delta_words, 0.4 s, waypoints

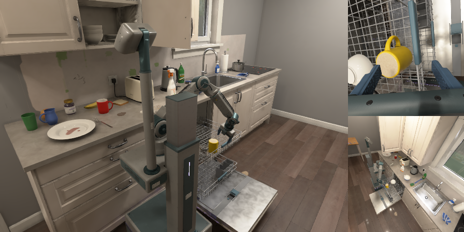R 377 788 1353, -13 91 39, 62 38 -69, 90. Base. Camera 1508, 0 40 91, 100 1 0

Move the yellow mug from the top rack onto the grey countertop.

R left 61 up 28 away 48 tipnear 22 ccw 5 tipright 8 B500500500
